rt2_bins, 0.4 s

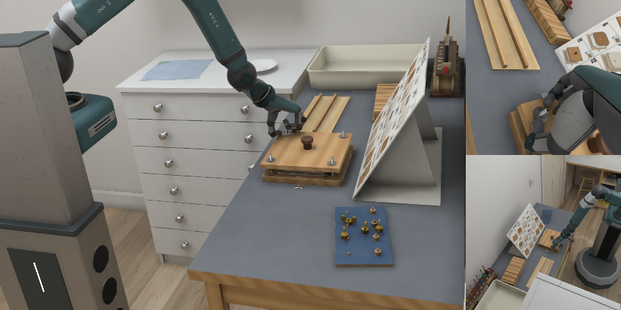R 425 -432 50, 3 2 -100, 59 -81 0, 15, tips 17 26 107, 17 69 108, 6 43 71. Base. Camera -950 -848 711, 83 35 -44, 33 -93 -12

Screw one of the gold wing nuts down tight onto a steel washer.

0 128 128 161 128 128 128 215 128 128 128 128 128 128 128 128 129 128 128 128
